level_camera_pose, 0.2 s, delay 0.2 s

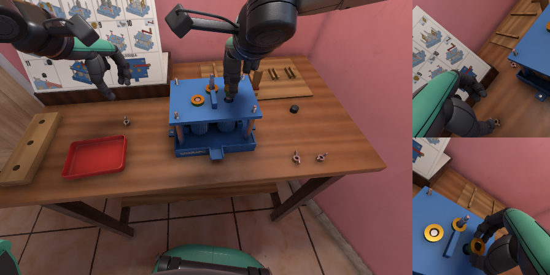R 53 265 331, -1 100 3, 3 -2 100, 24, tips 15 26 124, 24 65 125, 6 65 126, -10 43 56, -22 42 51. L -212 275 345, 0 100 -1, -27 0 -96, 39, tips 15 -19 125, 24 -74 125, 6 -74 126, -10 -40 66, -21 -39 60. Base. Head 6 46. Camera 1266, -1 81 58, 100 2 0
R513566333499600503503498600024t500500500i500500500m500500500r500500500l500500500 L447569336500600499473500404039t500500500i500500500m500500500r500500500l500500500 B500500500 E500500

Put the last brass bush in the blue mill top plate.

R513568333499600502503498600009t502518495i499491498m500490496 L447569336500600499473500404040
